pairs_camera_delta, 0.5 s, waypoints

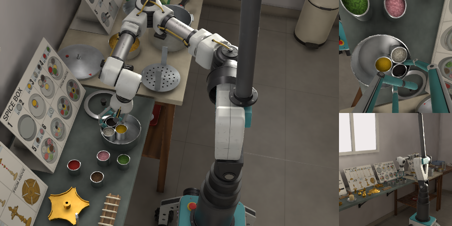R -215 44 1844, -27 50 82, -71 -68 18, 69, tips 0 53 155, 30 17 199, -30 17 200. Camera 1479, 8 -65 -76

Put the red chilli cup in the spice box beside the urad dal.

position x=-9 y=-1 z=-33 rotation rx=-1.1 ry=+2.9 rz=+1.1 grip=+1 thumb thumb_x=+0 thumb_y=+0 thumb_z=+0 index index_x=+0 index_y=+1 index_z=+0 middle middle_x=-1 middle_y=+1 middle_z=+0
